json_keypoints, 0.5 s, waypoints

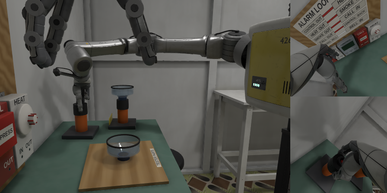R 724 -391 124, 0 1 -100, 2 -100 -1, 54, tips 13 16 134, 26 86 135, 7 87 135, -11 44 66. L 637 261 347, 0 0 -100, -100 0 0, 104, tips 9 10 133, 25 -112 135, 7 -113 135, -11 -113 131. Base. Camera 639 526 347, -21 -96 -19, -98 22 1
{"right": {"points": [723.8, -391.8, 243.8, 723.4, -353.8, 124.0, 724.6, -428.3, 123.6], "thumb": [12.9, 16.0, 133.9], "index": [26.1, 86.5, 135.4], "middle": [7.3, 86.9, 135.1], "ring": [-10.6, 43.9, 66.0]}, "left": {"points": [637.3, 260.8, 467.2, 575.1, 260.9, 347.4, 698.8, 261.0, 347.1], "thumb": [8.8, 9.9, 133.1], "index": [24.9, -112.5, 134.8], "middle": [6.5, -112.5, 135.3], "ring": [-11.4, -113.2, 131.3]}, "base": [0.0, 0.0, 0.000]}

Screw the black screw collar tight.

{"right": {"points": [723.0, -391.4, 244.6, 702.7, -356.9, 124.6, 743.2, -426.4, 124.7], "thumb": [12.8, 13.6, 133.9], "index": [26.1, 89.8, 135.5], "middle": [7.2, 90.0, 135.1], "ring": [-10.6, 44.0, 67.1]}, "left": {"points": [635.8, 260.5, 467.9, 573.8, 260.6, 348.0, 697.5, 260.6, 347.9]}}
